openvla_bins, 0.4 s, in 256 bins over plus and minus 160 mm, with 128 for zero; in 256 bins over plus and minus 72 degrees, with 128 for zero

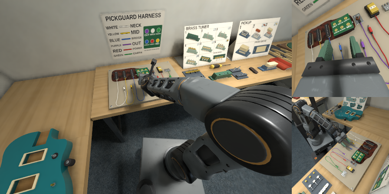R -4 -132 609, -14 -45 88, 98 6 19, 50. Base. Camera 493, 0 -61 -79

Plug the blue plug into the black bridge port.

111 132 151 126 131 107 135 128 128 128
